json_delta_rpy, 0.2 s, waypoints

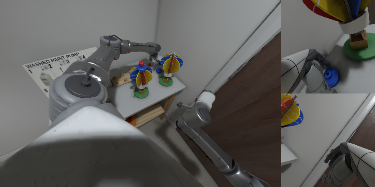R 580 0 882, 57 0 -82, 82 0 57, 34, tips 14 26 134, 26 76 136, 7 76 136, -11 43 71. L 746 410 775, 1 -1 -100, -73 69 -1, 72, tips 11 -7 133, 26 -95 135, 7 -95 135, -11 -43 71. Base. Head 43 54. Camera 108 52 1361, 43 40 -81, 69 -73 0

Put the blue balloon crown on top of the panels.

{"right": {"position": {"x": 0.3, "y": -0.1, "z": -0.1}, "thumb": {"thumb_x": 0.1, "thumb_y": 0.0, "thumb_z": 0.0}, "middle": {"middle_x": 0.0, "middle_y": 0.1, "middle_z": 0.0}, "ring": {"ring_x": 0.0, "ring_y": 0.0, "ring_z": 0.1}}, "left": {"position": {"x": -0.9, "y": -0.2, "z": -2.6}, "rotation": {"roll": 0.0, "pitch": 0.2, "yaw": -0.1}, "grip": 0.59, "thumb": {"thumb_x": 1.0, "thumb_y": -6.0, "thumb_z": 0.0}, "index": {"index_x": 0.0, "index_y": 4.8, "index_z": 0.0}, "middle": {"middle_x": 0.0, "middle_y": 4.9, "middle_z": -0.1}, "ring": {"ring_x": 0.0, "ring_y": -0.3, "ring_z": -0.7}}, "base": {"forward": 0.0, "left": -0.2, "turn_left": 0.0}}
